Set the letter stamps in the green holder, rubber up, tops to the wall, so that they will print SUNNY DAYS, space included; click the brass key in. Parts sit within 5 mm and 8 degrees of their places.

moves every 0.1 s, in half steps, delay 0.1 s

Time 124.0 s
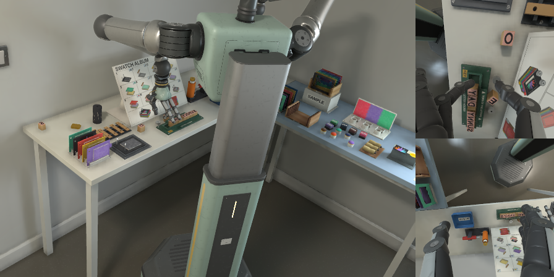C532 R571672712500600500434500425126t500425645i523574647m500574647r477574647e641575697 L472741677504600497420505560036t500528645i523398630m500474647r477399630e418634640

L392478460501492502500
L389480460501492504500
L387480461501492504500
L386484462500494503500
L385488465500496503500
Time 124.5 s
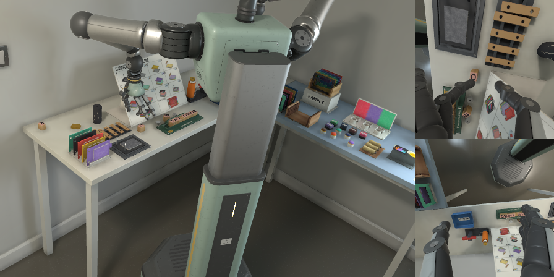C532 R571672712500600500434500425126t500425645i523574647m500574647r477574647e641575696 L442736667502600498416503554035t500528645i523398629m500474647r477398629e407627614

L386492469503496503500e487484431
L388494471503496503500
L385496471501498504500
L386500472501500504500
L383504475504500505500
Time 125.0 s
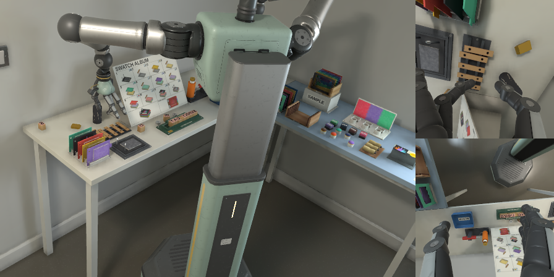C532 R571672712500600500434500425126t500425645i523574647m500574647r477574647e640575697 L409735660500600499415501553035t500528645i523398629m500474647r477398629e404625597

L389506475504502505500
L387510474504504505500
L392514473502504506500
L392518470504506507500e499500508
L392520470505508506500e500504516
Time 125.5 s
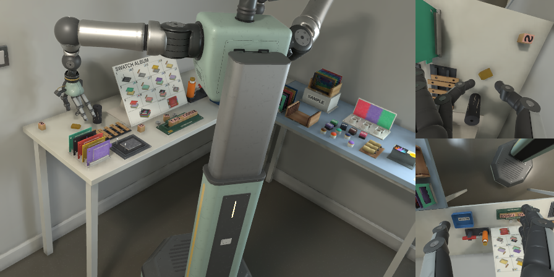C532 R571672712500600500434500425126t500425645i523574647m500574647r477574647e640575697 L381739654497600501416497555035t500528645i523398629m500474647r477398629e404625594

L404516475505508506500
L419516474502506506500
L437512480502504506500
L456508487503504503500
L474504490
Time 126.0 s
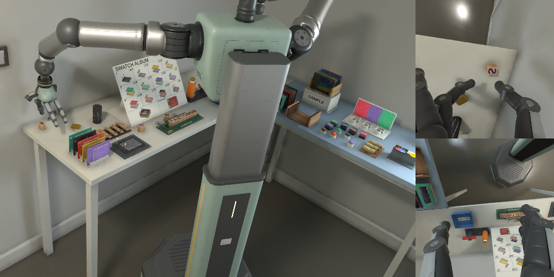C532 R571672712500600500434500425126t500425645i523574647m500574647r477574647e641575697 L358744648494600505420492560035t500528645i523398629m500474647r477398629e405629599

hold
hold
L504496499501500502500
hold
L500504500
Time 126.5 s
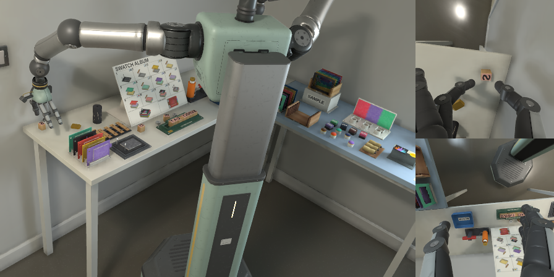C532 R571672712500600500434500425126t500425645i523574647m500574647r477574647e641575697 L355744647493600505421491560035t500528645i523398629m500474647r477398629e405629599

L495520507
L495534509500502500500
L498538507
L501534502t500497500m500503500
L502522499500500503500t500494500m500505500
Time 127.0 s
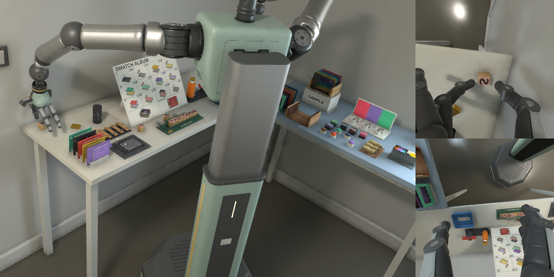C532 R571672712500600500434500425126t500425645i523574647m500574647r477574647e640575697 L354752649493600505421492561035t500528645i523398629m500475647r477398629e406635606

L503512497t500495500m500505500
L503504497t500495500m500505500
Lt500495500m500505500
Lt500495500m500505500
Lt500498499m500505498r500500501
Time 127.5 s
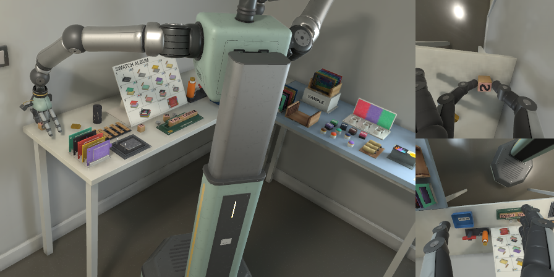C532 R571672712500600500434500425126t500425645i523574647m500574647r477574647e641575697 L354755649492600505421491561023t500521645i523398629m500480647r477398629e406636607

Lt500495498i500504504m500510496r500503503
Lt500491497i500506505m500515494r500506505
L504496499t500491497i500506505r500506505
Lt500490497i500506505m500514495r500506505
L504496499i500506505r500506505
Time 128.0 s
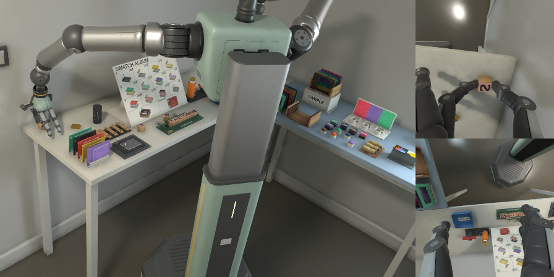C532 R571672712500600500434500425126t500425645i523574647m500574647r477574647e640575697 L354755649492600505421491561021t500521645i523404635m500482646r477404635e406636607

Li500507505r500507505
Lr500507505
L503496497
L507482499i500504502r500506503
L511466501i500505503r500504502
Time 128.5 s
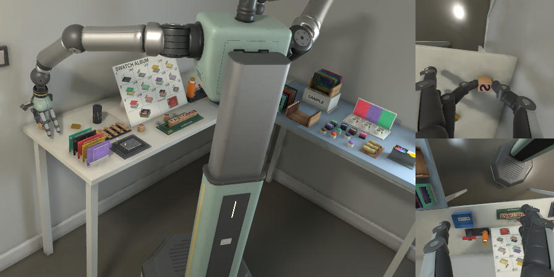C532 R571672712500600500434500425126t500425645i523574647m500574647r477574647e641575697 L355753649492600505421491561021t500521645i523413641m500482646r477414641e406635605

L528458508500498500500
L550456513499496498500i500505503r500505502
L575456518497494497500
L596456525497492497500i500502501r500505502
L608460527499492498500r500504502e496476480
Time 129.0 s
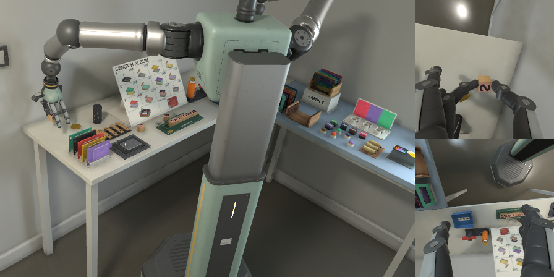C532 R571672712500600500434500425126t500425645i523574647m500574647r477574647e641575697 L370743653493600504419492558021t500521645i523418644m500482646r477419644e404627596

L614464528499492498500
L614472525499494498500
L618478524499496498500i500501500
L620484523
L622488521
